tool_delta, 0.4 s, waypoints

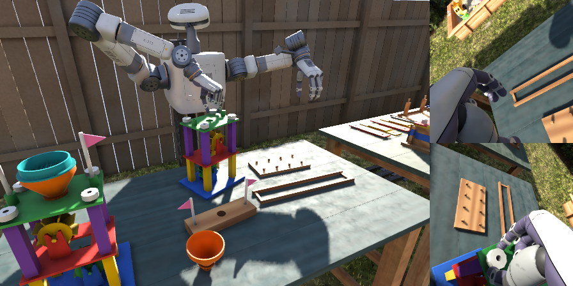R -16 256 923, 0 100 0, 99 0 -13, 13, tips 15 27 124, 16 66 125, 7 44 63, -10 41 57, -22 41 52. L 356 226 979, 0 100 0, -39 0 92, 60, tips 15 -9 124, 24 -84 125, 6 -84 125, -10 -40 66, -22 -40 59. Base. Camera 529, -1 40 92, 100 4 0

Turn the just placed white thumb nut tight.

R501501500501500569487t502512497i501489497m500502500r500501499l500500500 L500500501500500499501t500501500i500499500m500500500r500500499l500500500 B500500500
